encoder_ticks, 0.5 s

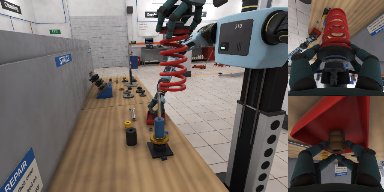R joints 47 70 -100 98 59 -6 -88, 423 -276 807, 46 41 -79, -67 75 0, 38, tips 18 -25 131, 19 29 131, -19 7 126, -19 -7 126. L joints 121 64 -96 98 -60 80 67, 499 218 1292, 25 -47 -85, 88 48 -1, 66, tips 20 38 130, 19 -44 131, -19 -43 131, -19 43 131. Torso joints 808. Base. Camera 696 687 1264, -20 -93 -31, -97 22 -3
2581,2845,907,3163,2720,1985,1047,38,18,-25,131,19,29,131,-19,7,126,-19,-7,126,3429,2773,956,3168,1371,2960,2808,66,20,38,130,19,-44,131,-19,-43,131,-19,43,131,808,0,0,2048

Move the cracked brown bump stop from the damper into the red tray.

2583,2843,903,3160,2722,1988,1044,50,18,-33,132,19,32,131,-19,30,131,-19,-30,131,3435,2773,959,3168,1373,2967,2811,51,19,1,119,19,17,104,-19,16,105,-19,-16,105,808,0,0,2048
